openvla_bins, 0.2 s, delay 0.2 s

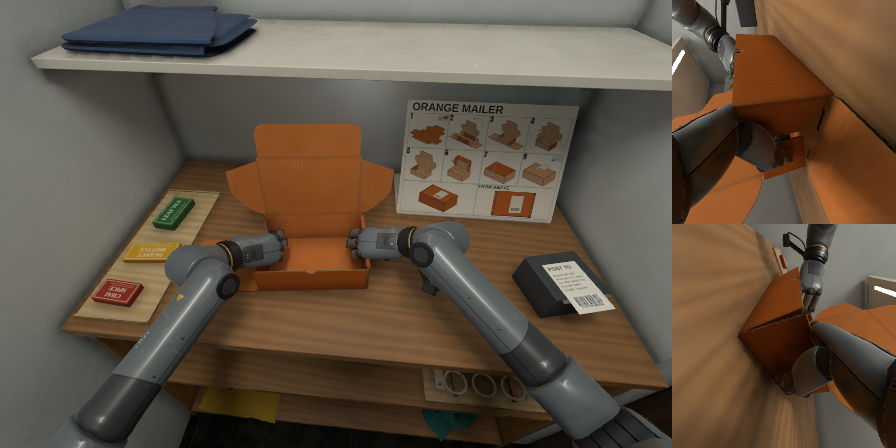R 68 71 731, -16 20 97, -98 -18 -12, 5, tips 16 38 122, 25 58 123, 6 61 124, -14 66 120. L -158 51 730, -6 -19 98, -100 7 -5, 2, tips 15 -35 124, 24 -54 125, 6 -54 124, -13 -52 121. Base. Head 0 46. Camera 598, 0 -70 -71

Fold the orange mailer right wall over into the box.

128 128 128 128 128 128 0 128 128 128 128 128 128 128 128 128 128 128 128 128 128 128 128 128 128 64 129 134 127 129 122 128 128 123 128 127 123 128 128 128 128 128 128
